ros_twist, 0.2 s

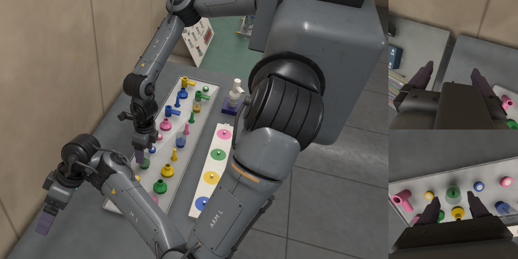R 407 -99 77, 0 0 -100, -4 -100 0, 66. L 502 298 221, 33 35 -88, 16 -94 -31, 94. Base. Camera 101 701 1010, 12 -72 -68, -96 -25 9

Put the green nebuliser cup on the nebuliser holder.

right_twist: {linear: {x: 0.002, y: 0.002, z: -0.102}, angular: {x: 0.00, y: 0.00, z: 0.03}}
right_gripper: {position: 0.026}
left_twist: {linear: {x: 0.000, y: 0.000, z: 0.000}, angular: {x: 0.00, y: 0.00, z: 0.00}}
left_gripper: {position: 0.094}
cmd_vel: {linear: {x: 0.000, y: 0.000}, angular: {z: 0.00}}
